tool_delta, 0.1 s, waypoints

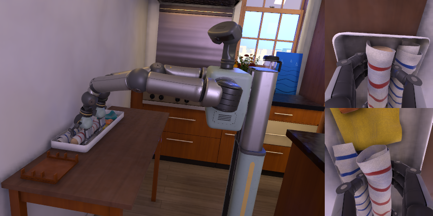R -365 512 1290, -25 97 3, 96 25 -14, 35, tips 0 -28 145, 23 24 147, 0 25 147, -23 26 147. L -388 514 1111, -25 97 4, -96 -25 15, 35, tips 0 28 145, 23 -25 147, 0 -24 147, -23 -24 147. Base. Camera 545, 2 27 96, 100 -8 0

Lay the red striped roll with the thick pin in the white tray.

R500501500499500501486t500509498i500496499m500496499r500495499 L500499500501499500486t500489497i500505498m500504498r500504498
